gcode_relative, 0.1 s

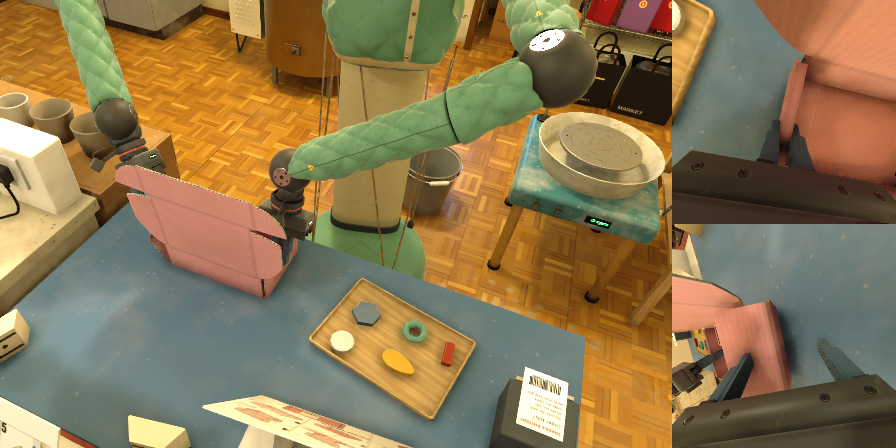R 583 -485 84, 42 46 -78, -22 -79 -58, 88. L 665 -191 51, 27 -7 -96, -27 -96 -1, 12. Camera 1379 -35 888, -71 -4 -71, -11 99 5

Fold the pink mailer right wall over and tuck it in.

T1 G91 G1 X4.2 Y13.1 Z0.0 A0.1 B-0.1 C-0.1 S88.2
T2 G91 G1 X0.0 Y0.0 Z0.0 A0.0 B0.0 C0.0 S6.3
